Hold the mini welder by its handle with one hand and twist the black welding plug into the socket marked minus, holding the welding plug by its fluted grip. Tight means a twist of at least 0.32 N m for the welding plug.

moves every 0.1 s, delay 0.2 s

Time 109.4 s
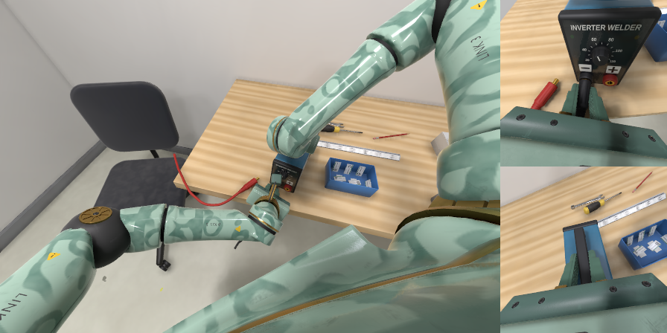C552 R541602350534568565589500454020e574515327 L521633324522560577585526455020e442576268

hold
hold
hold
L500499500503500507500
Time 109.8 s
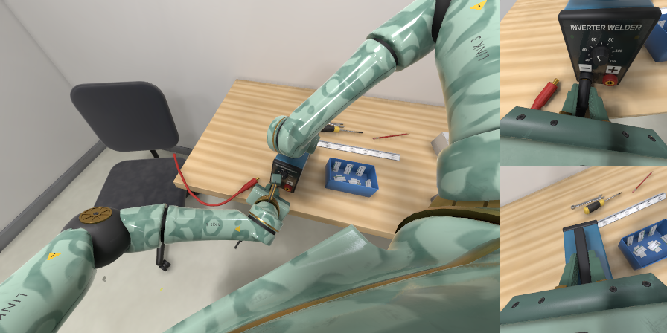C552 R541602350534568565589500454020e574515327 L521633324522560577585526455020e442576268

L500499501507500514500e514507497
L500499501508500517500e516513493
L500499501508500517500e516515491
L499499501508500517500e516515490
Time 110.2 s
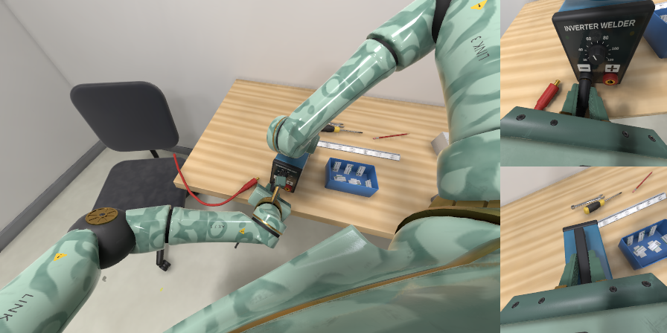C552 R541602350534568565589499454020e574515327 L521633324516558580582537457020e445577268

L499499501508500517500e516515489
L499498501509500517500e516514489
L499498501508500516500e515513489
L500498500505500510500
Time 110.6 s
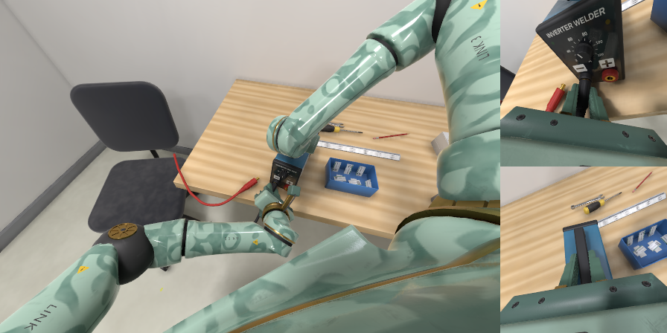C552 R541602350534568565589500454020e574515327 L520633324503549587570561463020e451584263

hold
L500499500
hold
hold
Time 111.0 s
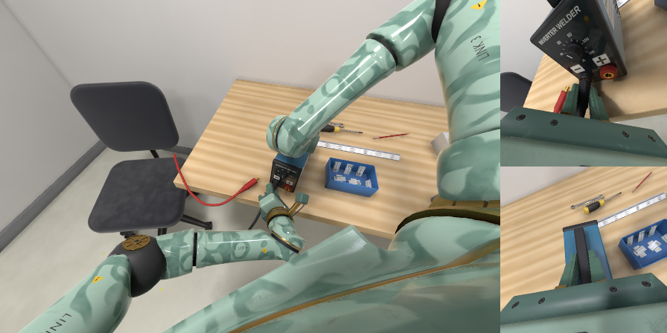C552 R541602350534568565589500454020e574515327 L520633324497542591560573468020e455587260

hold
hold
hold
hold
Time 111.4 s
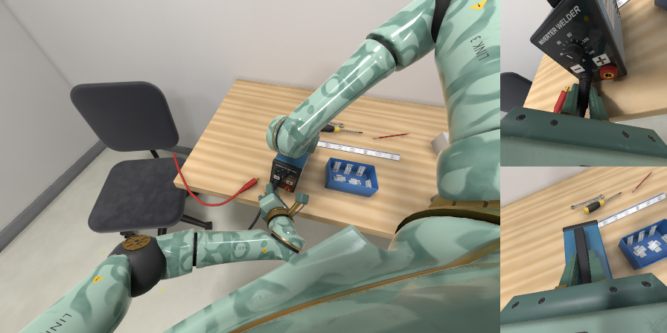C552 R541602350534568565589500454020e574515327 L520633325497542591560573468020e455587260

hold
hold
hold
L500499499
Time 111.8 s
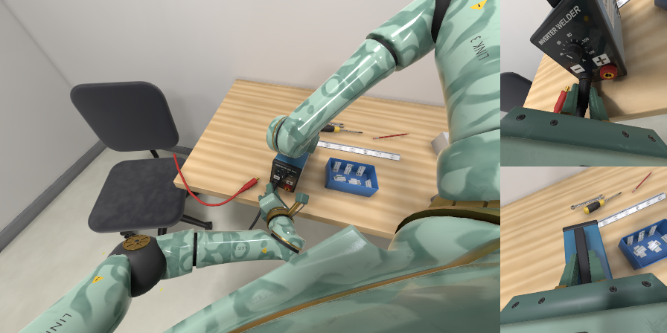C552 R541602350534568565589500454020e574515327 L520633325497542591560573468020e455587260

hold
hold
hold
hold
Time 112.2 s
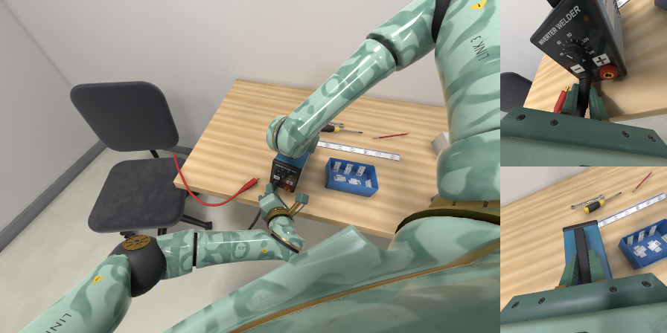C552 R541602350534568565589500454020e574515327 L520633324497542591560573468020e455587260

hold
hold
hold
L500499499500500500513
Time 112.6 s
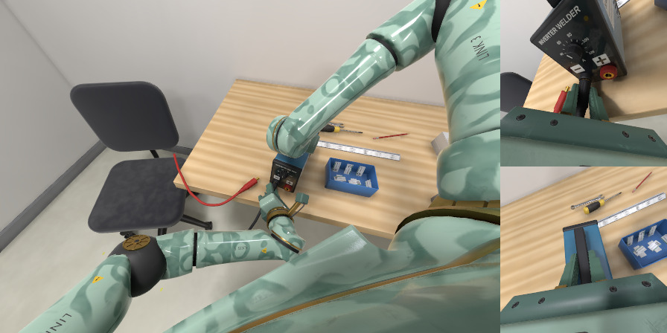C552 R541602350534568565589500454020e574515327 L520633324497542591560573468020e455587260

hold
hold
L500499499498500496500
L500500499494499489500
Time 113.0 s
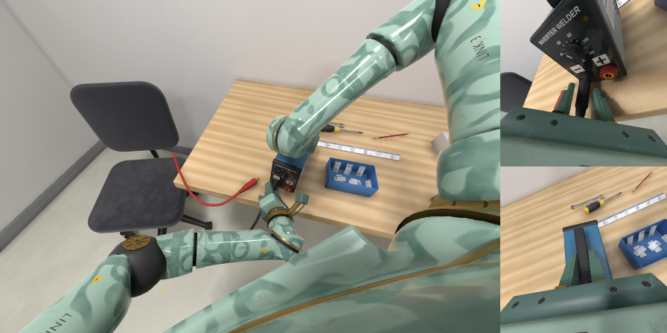C552 R541602350534568565589500454020e574515327 L520633324497542591560573468033e455587260

L500500499492500485500
L500499499492500484500
L501499498491500484500
L501500498491500484500
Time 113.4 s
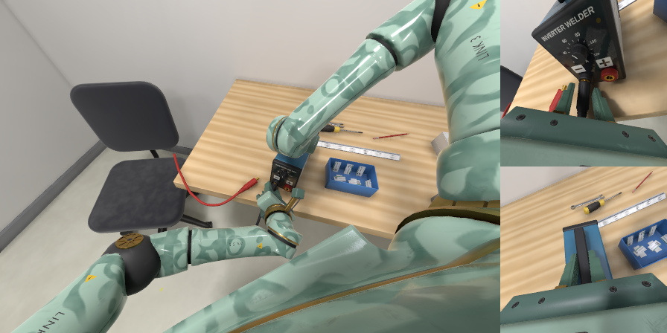C552 R541602350534568565589500454020e574515327 L520633325504550587571559463033e449587261

L500500498492500483500
L501499498492500483500
L501499498492501484500
L501499498492501484500
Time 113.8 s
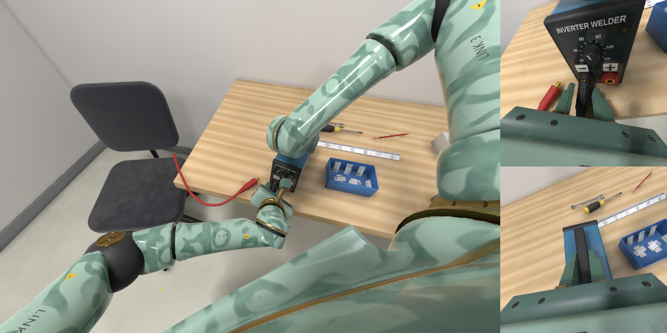C552 R541602350534568565589500454020e574515327 L521633324515558580582538457033e444586261

L500500499491500484500
L500499499491500484500
L501499498492500483500
L501499498492500483500
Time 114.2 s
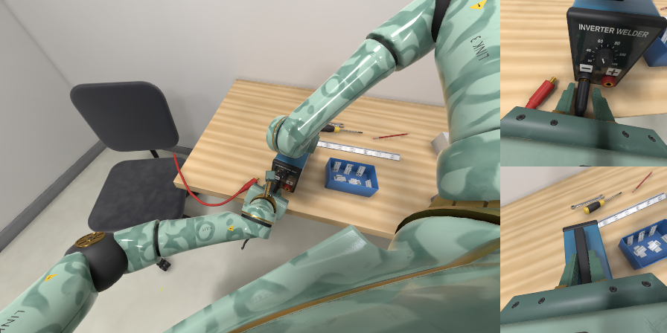C552 R541602350534568565589500454020e574515327 L521634324530562572588512454033e438586261

L501499498492501484500
L501498498492501484500
L500498498492500484500
L500499498492500484500
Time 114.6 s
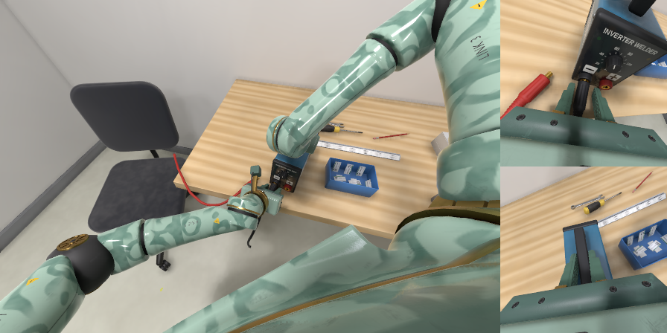C552 R541602350534568565589500454020e574515327 L522634324545562564587484454033e432585260

L501499498491500483500
L501498498491500483500
L500498498492500484500
L501498498492501484500
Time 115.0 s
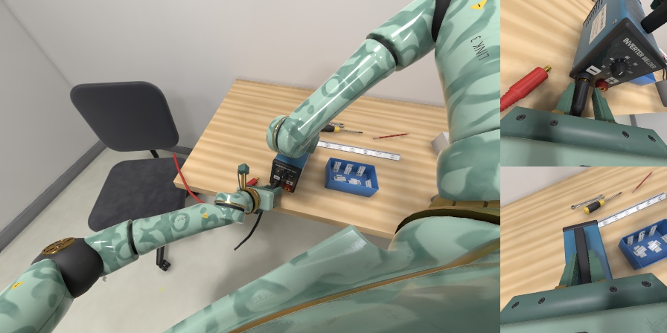C552 R541602350534568565589500454020e574515327 L522633324560557557580457458033e428585258

L500498499494501488500
hold
L499500498500500499500
hold
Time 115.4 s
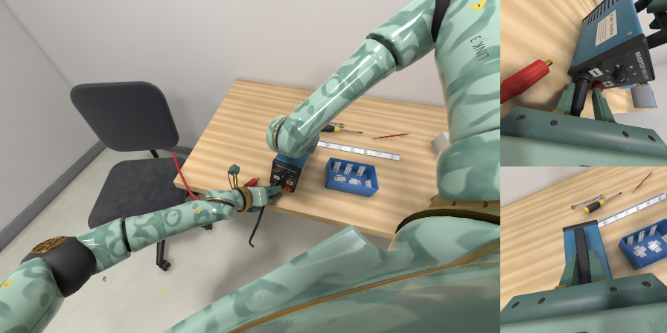C552 R541602350534568565589500454020e574515327 L523633324572548550568436464033e425584259

L500499498
hold
hold
hold
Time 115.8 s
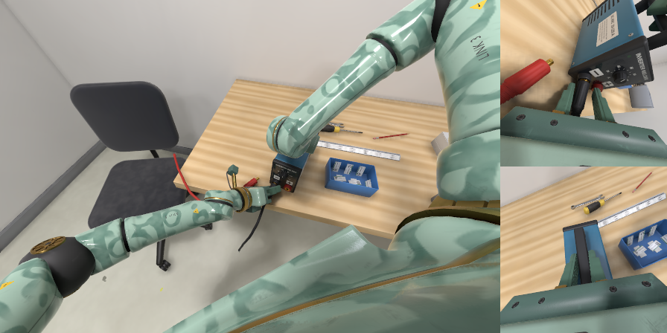C552 R541602350534568565589500454020e574515327 L522633323572548550568436464033e425584259

hold
hold
hold
hold
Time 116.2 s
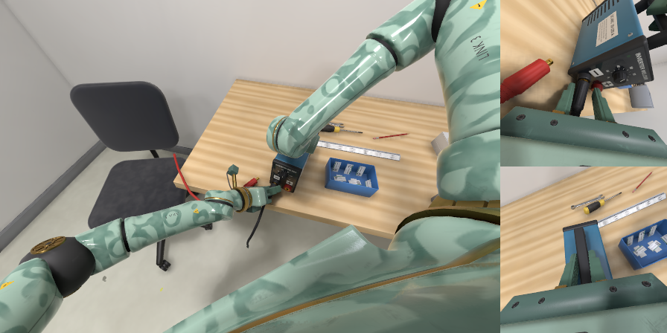C552 R541602350534568565589500454020e574515327 L522633323572548550568436464033e425584259

hold
L500499499500500500467
hold
hold
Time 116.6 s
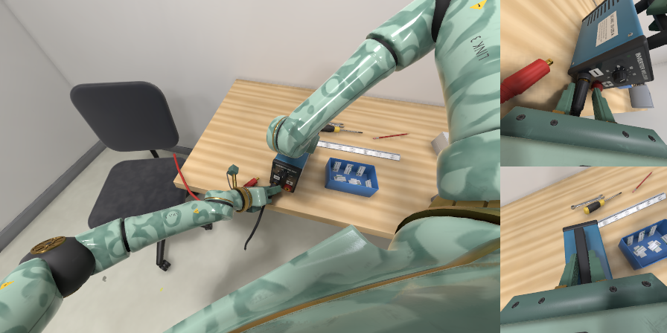C552 R541602350534568565589500454020e574515327 L522633323572548550568436464033e425584259

hold
hold
hold
L501497499502500503500
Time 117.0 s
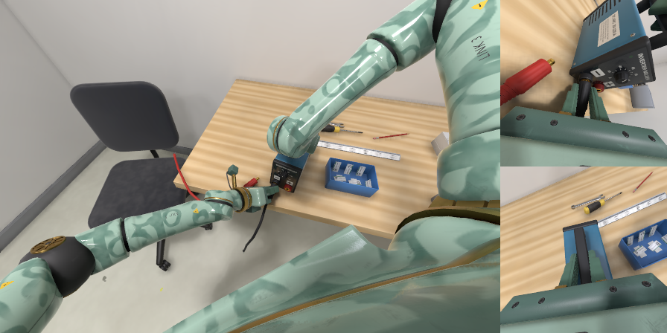C552 R541602350534568565589500454020e574515326 L522634323572548550568436464020e425584259

L501498499506500510500
L500498499509500515500
L500498499510500517500
L500498499510500517500
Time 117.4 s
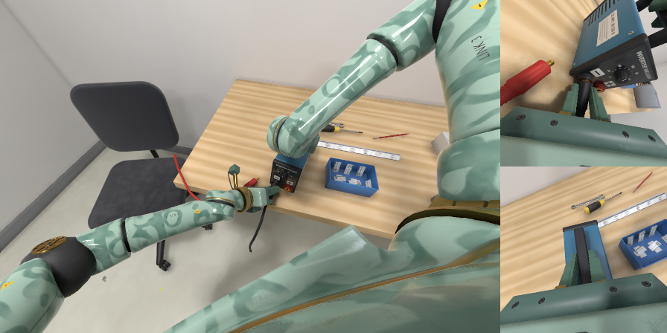C552 R541602350534568565589500455020e574515326 L522634324566553553574445461020e426585258

L500498499510501517500
L500498499509501517500
L500498499509500517500
L500498499510500517500
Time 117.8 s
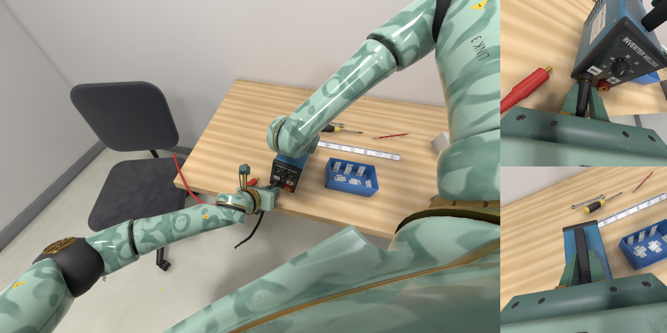C552 R541602350534568565589500455020e574515326 L522634324554559560584468456020e429585259

L500498499510500517500
R499496497 L500498499510500517500
L500498500509500518500
L499498500509501518500
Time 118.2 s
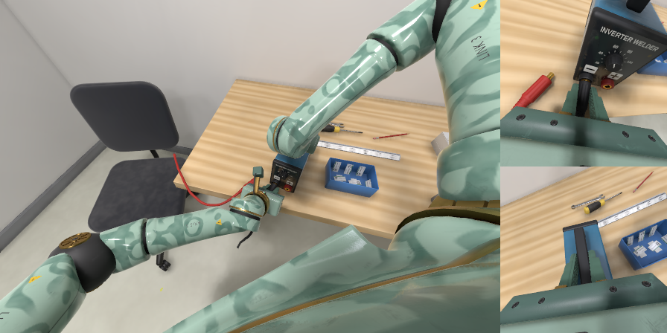C552 R541602350534568565589500454020e574515327 L521634324538562568589497454020e434585261

L499498500510501517500
L499498500510500517500
L499498499510500518500
L499498500509500518500
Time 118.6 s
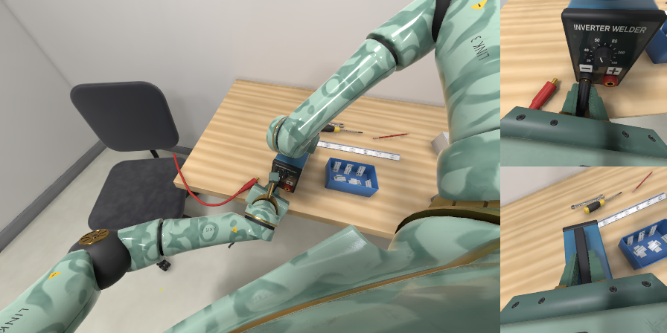C552 R541602350534568565589500454020e574515327 L521634324522560577586525455020e441585262

L499498500509500517500
L499498500510500518500
L499497500510500518500
L500497499507500514500
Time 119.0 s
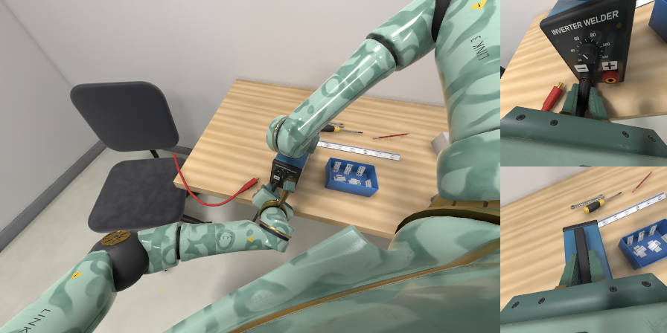C552 R541602350534568565589500454020e574515327 L520634325507553584576552460020e448586262

L500498499
hold
hold
hold
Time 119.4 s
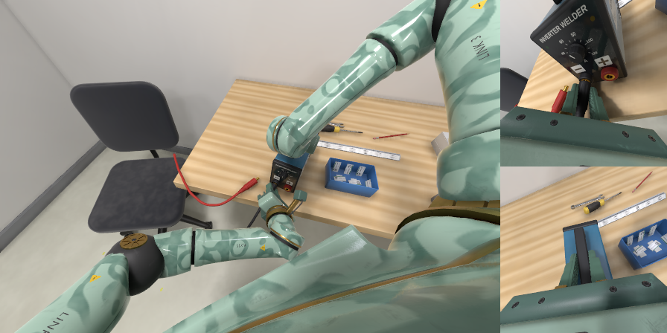C552 R541602349534568565589500454020e574515327 L520633325498545589564569467020e454587260

hold
hold
hold
hold
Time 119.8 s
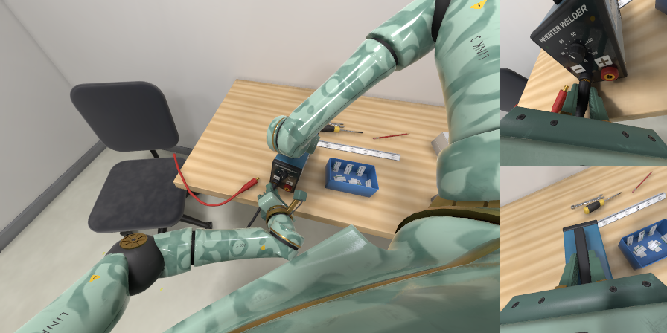C552 R541602349534568565589500454020e574515327 L520633325498545589564569466020e454587261

hold
hold
hold
hold
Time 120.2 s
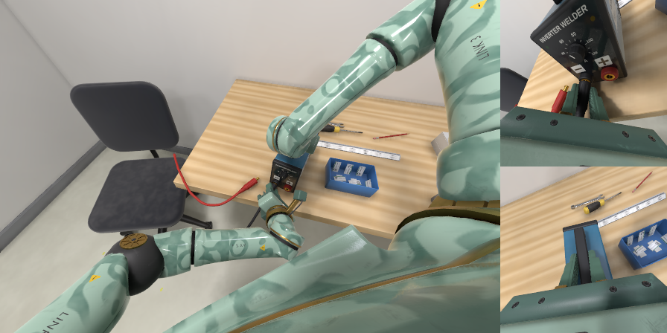C552 R541602350534568565589500454020e574515327 L520633325498545589564569466020e454587261

hold
hold
hold
hold
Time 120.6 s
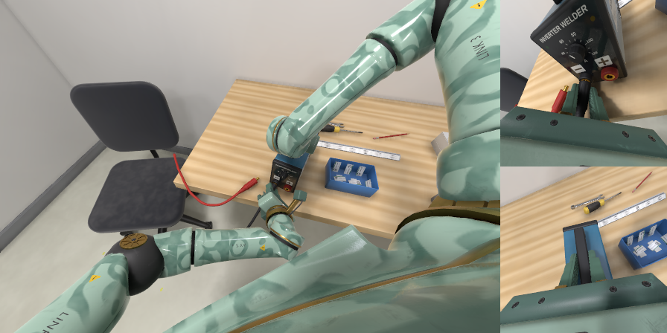C552 R541602349534568565589500454020e574515327 L520633325498545589564569466020e454587261

hold
hold
hold
hold
